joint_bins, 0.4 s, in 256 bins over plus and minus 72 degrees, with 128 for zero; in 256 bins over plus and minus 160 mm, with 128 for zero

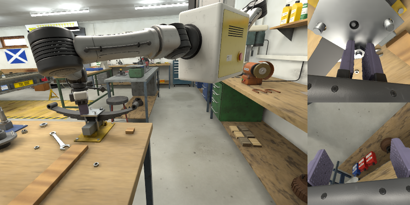R joints 20 125 -22 138 114 -68 31, 275 -415 336, 0 0 -100, 0 -100 0, 94. L joints 66 83 -83 112 81 -75 -83, 398 474 129, 0 0 -100, -93 38 0, 16. Torso joints 441. Base. Camera -347 710 383, 70 -65 -30, -69 -72 -4

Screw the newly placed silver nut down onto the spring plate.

128 128 128 128 128 128 128 255 135 128 120 128 129 129 46 0 128 128 128 128
